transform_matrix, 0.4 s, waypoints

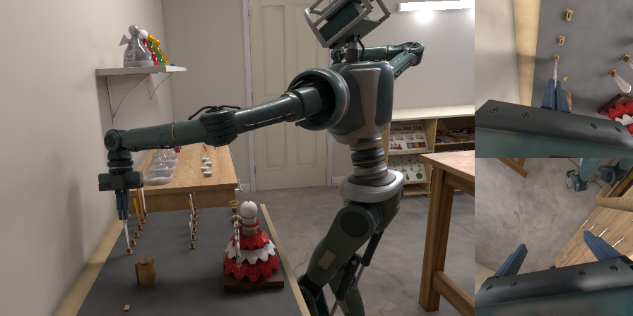R 248 -397 1136, 0 0 -100, 0 100 0, 110. L 400 669 929, -18 19 -97, -71 -71 -1, 1. Base. Camera -394 1105 1306, 62 -74 -26, -77 -63 -5
right matrix: -1.000 0.001 0.001 0.248 0.001 1.000 0.000 -0.397 -0.001 0.000 -1.000 1.136; gripper: 0.110
left matrix: 0.684 -0.707 -0.177 0.400 -0.682 -0.707 0.186 0.669 -0.257 -0.007 -0.966 0.929; gripper: 0.001
base: 0.000 0.000 0.000

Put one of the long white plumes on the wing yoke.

left matrix: 0.686 -0.707 -0.173 0.398 -0.682 -0.707 0.187 0.669 -0.254 -0.010 -0.967 0.970; gripper: 0.000
